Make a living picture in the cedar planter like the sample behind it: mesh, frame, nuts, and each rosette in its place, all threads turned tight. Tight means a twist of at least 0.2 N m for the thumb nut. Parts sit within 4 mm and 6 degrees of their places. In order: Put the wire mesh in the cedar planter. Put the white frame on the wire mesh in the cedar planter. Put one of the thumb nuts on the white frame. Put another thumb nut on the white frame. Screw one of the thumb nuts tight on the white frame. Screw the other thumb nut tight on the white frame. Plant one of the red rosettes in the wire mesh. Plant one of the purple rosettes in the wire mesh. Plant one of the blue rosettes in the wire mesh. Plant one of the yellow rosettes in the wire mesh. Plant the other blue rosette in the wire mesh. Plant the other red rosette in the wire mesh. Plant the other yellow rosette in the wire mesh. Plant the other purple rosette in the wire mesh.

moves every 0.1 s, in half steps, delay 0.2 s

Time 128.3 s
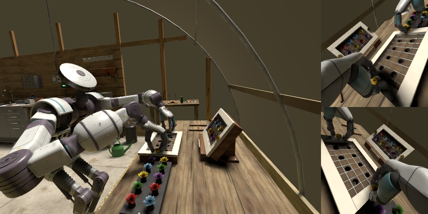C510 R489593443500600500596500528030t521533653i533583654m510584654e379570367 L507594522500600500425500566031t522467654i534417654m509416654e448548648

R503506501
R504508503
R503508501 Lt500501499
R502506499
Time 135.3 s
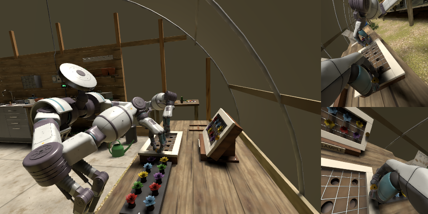C510 R490593444500600500576500435018t522540653i533578655m509578655e397569377 L508594523500600500514500599017t521460653i534424655m509423654e454571636

L500494500t499491498
Rt501507499m500497499
hold
Rt500506498
Rt500504498i500497499m500498499
Rt500503499i500499499m500499499 Lt499494498i499503499m500503498
Rt500501500i500499500m500499500 Lt500498500i500501500m500501500
R498498501500490500500t500500501i500501500m500501500 L498494501500490500500t500501500i500499500m500499500
R499498498500458500500 L498496501500458500500
R499500498500428500500t500499500i500501500m500501500e439492459 L497498499500428500500t500501500i500499500m500499500
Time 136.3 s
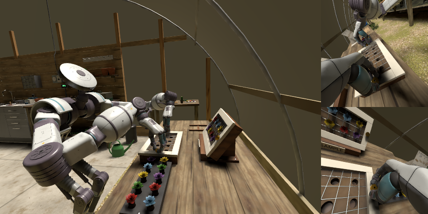C510 R490593444500600500576500435018t522539653i534578655m509578654e397569377 L508593523500600500514500599018t521461653i534423655m509422654e454571636

R497500499502414499500i500502500m500501500 L496500500500414500500i500499500m500499500
R499498498502412499500t500497499i500504500m500504500e432484459 L497502499500414500500t500503500i500497500m500496500e480498531
R501500497502412499500t500495500i499504500m500505500e442478467 L500504500500414500500t500503500
R501500497503412501500t500496500m500503500 L500504500500414500500m500497500
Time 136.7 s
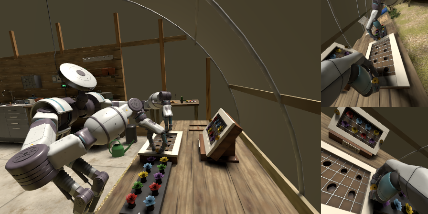C510 R489593444499600499598500481022t522538654i534580655m509580654e384568369 L507592523499600500463499593021t521462653i534422654m509420654e449569644

R501500497504414500500i500501500 L498502501500412500500t500502500i500498500m500499500
R501500497504414500500m500499500 L499502498501412497500
R503500496503414501500 L501502497502414499500
R504500498503412501500t499502500 L500502496502414499500t501499500i499501500m500501500
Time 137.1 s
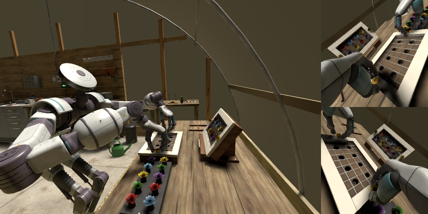C510 R489593444500600499590501543029t522534653i533583655m509584654e379567366 L507593523499600499415499553027t521465653i534418654m509417654e451569642

R503502501503410501500t500505500i500496500m500496500 L501502497503410501500t501495500i499505500m500504500
R503502501503408501500t500505500m500495500e564532541 L499504498503408501500m500505500
R503500501501424502500t500504500i500495500 L499502498504424500500i500504500m500505500
R501500502501458502500t500502499i500499500m500499500 L500502500504460500500i500501500m500500499
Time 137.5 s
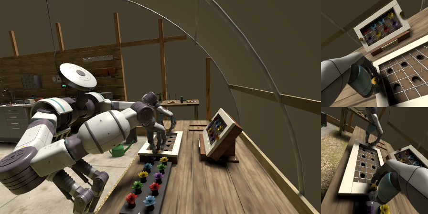C510 R490593443500600500547500588024t522537653i533581655m509581654e387571371 L507592522499600498400499491023t522463653i534420655m509419654e458570627

R499498503498506501500t501512496i499496498m500496498 L498500501504506500500t501490497i499504498m500504498e501492502
R497498504498554501500t502521494i499491497m500492497 L496500502502554499500t502481494i499508497m499507497
R496498502500584500500t502519494m500493497 L497500504502584499500t501480493i499509497m499508497e463490582
R497498504500592500500 L498500505500592500500t501481493i499509497m499509496
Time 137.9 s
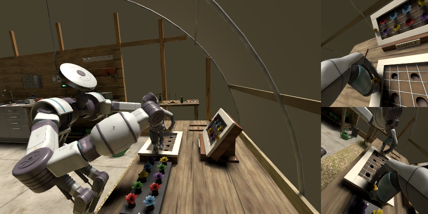C510 R490593443500600499532500595018t521539653i533578654m509577654e388572372 L507593522500600500403500475018t522460653i533423654m509421654e459570626

R497498504502590499500t503519494i498491497m500493497 L500500504498590501500t501481493i498510497e458496575
R498496505501586497500t504522493i498489497m499491496e469476480 L501502506497588499500t500483494i498511497m500511496e461488565
R498496505499584498500t504521493 L501506506497586499500t500490497i499506499m500508498
R500498504499584498500t504520494i498490497m500492497 L503506505498584501500t500489496m500508497
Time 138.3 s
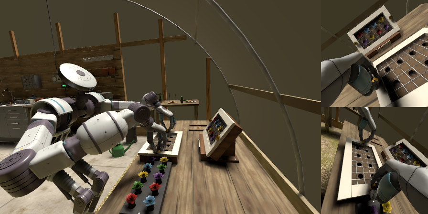C510 R489593443499600500583501556017t521540653i534578654m509577653e379569366 L507592522500600501408499539005t524451650i533428653m508423653e451567641

R503498505499586498500t504518494m500492497e522490509 L502506504498584501500t500490497
R501496506499586498500t504517495i499491498m500493498 L502508504498586501500t500494498i499502499m500506498
R501496506499588498500t504516495i499492498m500494498 L504508503498588501500t499499500i500499500m500503499
R503498505497588499500t504515496 L504508503500590500500t499503500i500498500m501501499e522510464
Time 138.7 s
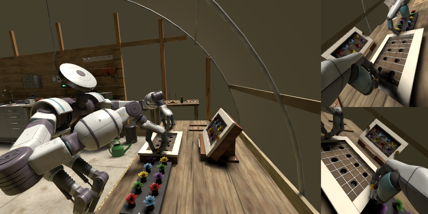C510 R489593443499600501600501498017t520540653i533578654m509577653e383567368 L507592523500600500448500585004t523451650i533429653m508423654e449568645

R503498505498588501500t504513497i499493498m500495498 L504506503500588500500t499504501i500497501e530526444
R502496504498564501500t502506499i499497499m500497499 L503506501501564502500t498506502i500496501m500499500e525536447
Rt500500499i500501500m499500500 Lt498510502i501494501m500497500
R501498502496478502500t500500499m500501500 L500508500501480502500t498514503i501492501m500495501
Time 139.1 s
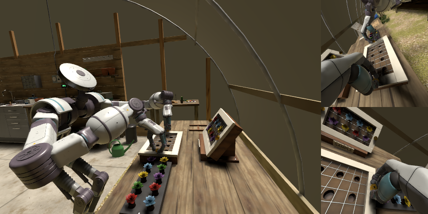C510 R489593444500600501580501440017t520540653i534578654m509577654e395568376 L507592523501600500508500600007t524452650i533426653m509423653e454573636

R501498502498438501500i500501500m500501500e451490466 L500508500500438500500t498515503m500495501
R500498500500418500500t501500500i500501500m500501500 L499508503500416500500t498515503
R499498498500412500500t500499500i500502500m500502500e429492458 L496504502500412500500
R500500496502412499500t500497500i500503500m500504500e437484465 L497502499500412500500t500501500e484502522
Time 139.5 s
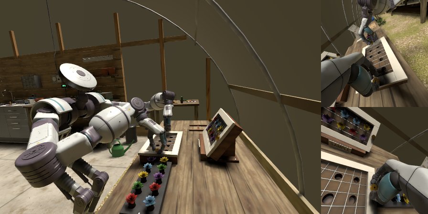C510 R490593444499600500591500459021t520538653i534579655m509579654e389567371 L507593523500600500485500599026t522465653i534418655m509418654e451573641

R500500496504414500500 L499502498499414498500
R501502497503416501500t500497500i500502500 L498504496499416498500
R502502499503416501500m501500500 L499502498500416500500t500499500
R502500499503416501500t501499500e500504500 L499502498500416500500
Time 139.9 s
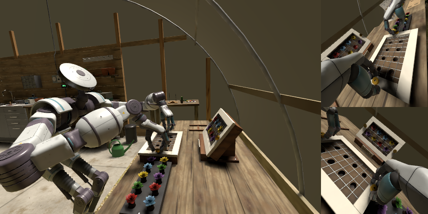C510 R489593444499600499598501521027t520535653i534582655m508583654e379565366 L507593523500600500429500571029t521468653i534418655m509417654e449573643

R501500497503416501500t501499501 L499502498502416499500
R501500497503414501500t501501501i500498500m500498500 L499500498502416499500t500497500i500502500m500502500e537496436
R502500499503410501500t501504500i500495500m500496500e553530534 L501502497502412499500t500495500i500505500m500505500
R504500500503410501500t500505500m500496500e568538546 L501502497503410501500t500495500
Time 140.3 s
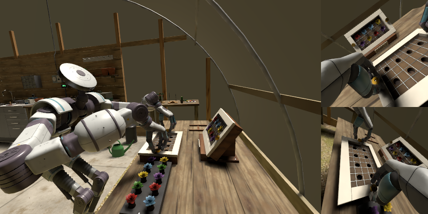C510 R489593443500600499568501574028t521534653i534583655m509582654e382567368 L507593523499600499401500517029t521467653i534418655m509417654e455573633

R503502501501438502500t500502500i500499500m499500500 L501502497503436501500t500499500i500501500m500501500
Rt501510498i499496499m499496499 L501502497504476500500t501492498i499504499m500503499
R496498502499526503500t502521494i498490497m499491497 L498500501504526498500t502483495i498508498m500507497
R496498502498570501500t503526490i498486495m500488495 L497498504502570499500i499507498
